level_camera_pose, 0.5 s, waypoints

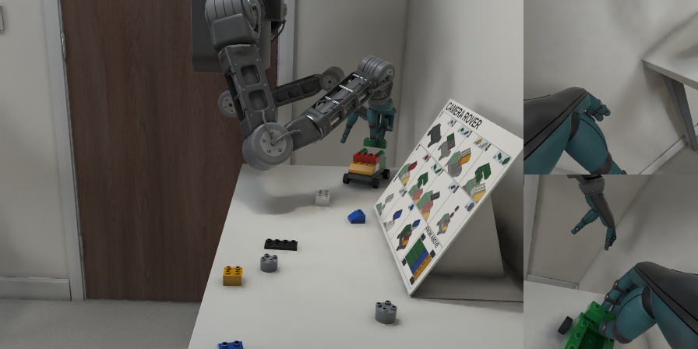R 322 345 1492, -1 100 0, 48 1 88, 12, tips 15 32 124, 24 59 126, 7 59 125, -10 41 60. L 332 409 1756, 1 100 0, -98 1 18, 96, tips 15 12 123, 21 -106 124, 4 -106 125, -13 -107 122. Base. Camera 449, 0 29 96, 100 -1 0
R580586623499600500548501588012t500500500i500500500m500500500r500500500 L583602689501600500402501518096t500500500i500500500m500500500r500500500 B500500500

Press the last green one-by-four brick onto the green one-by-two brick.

R580592623499600500547501588000t500505499i500498499m500498500 L583602689500600500402500518096
